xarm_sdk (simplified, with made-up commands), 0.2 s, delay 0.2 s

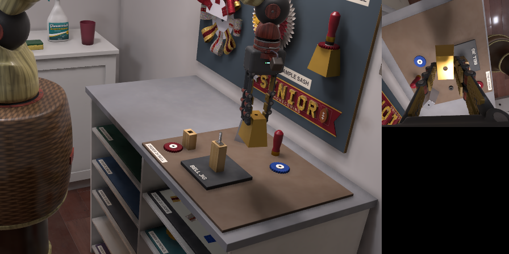R 697 -126 209, 1 0 -100, -98 -17 -1, 39. Base. Camera 401 -1279 714, 10 90 -43, 99 -7 9
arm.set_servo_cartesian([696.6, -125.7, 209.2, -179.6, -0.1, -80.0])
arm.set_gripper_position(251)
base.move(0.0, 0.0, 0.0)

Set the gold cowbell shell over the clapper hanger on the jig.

arm.set_servo_cartesian([630.6, -95.5, 228.4, -180.1, 0.1, -66.2])
arm.set_gripper_position(192)
base.move(0.0, 0.1, 0.0)
